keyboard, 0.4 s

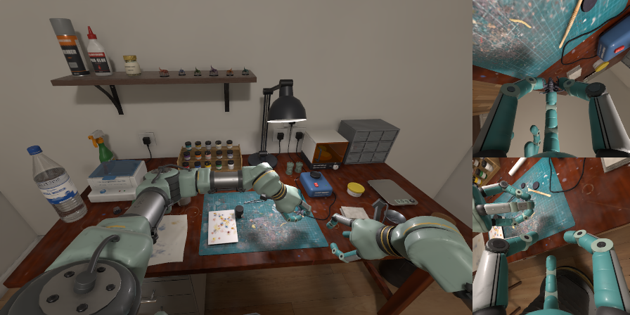R 291 487 356, -23 75 62, 53 63 -57, 46, tips 0 -31 147, 27 15 147, -26 15 146. L 231 529 479, 65 75 13, -3 -15 99, 16, tips 0 19 146, 16 -9 146, -9 -5 146. Camera 1372, 0 53 85, 100 0 0

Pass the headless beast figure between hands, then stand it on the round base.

L> a2 f6 w29 k7 q14 l3 x15
